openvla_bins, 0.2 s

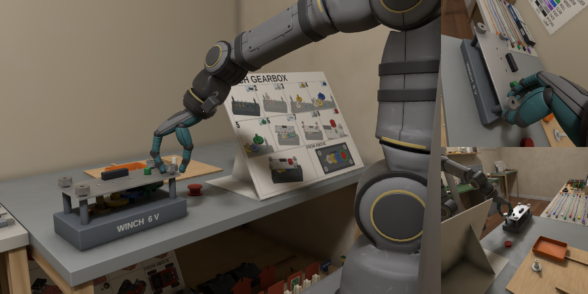R -89 38 751, 3 98 20, -96 -3 26, 23, tips 12 23 103, 20 58 105, 6 58 105. Base. Camera 290, -1 -98 -20

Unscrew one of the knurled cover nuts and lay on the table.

127 128 128 130 191 142 74 128 128 128 128 128 128 128 128 128 128 128 128
